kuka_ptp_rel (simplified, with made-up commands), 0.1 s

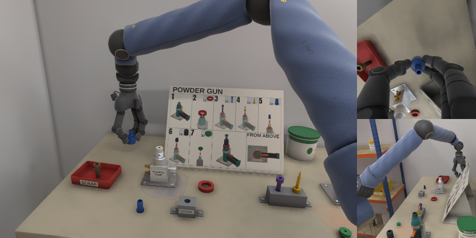R joints -35 139 17 86 -62 39 -139, 791 -603 82, 1 0 -100, -20 -98 0, 25, tips 0 -23 176, 15 23 178, -15 25 178. Torso joints 457. Base. Camera 261 76 468, 41 -84 -35, -90 -44 3

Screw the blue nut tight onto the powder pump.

PTP_REL {A1 1.51, A2 0.37, A3 -0.08, A4 -0.11, A5 -1.38, A6 1.08, A7 -1.95}
GRIP(9.8)
SET_thumb({thumb_x 0.0, thumb_y 1.5, thumb_z -1.0})
SET_index({index_x 0.0, index_y -1.5, index_z -0.9})
SET_middle({middle_x 0.0, middle_y -1.0, middle_z -0.5})
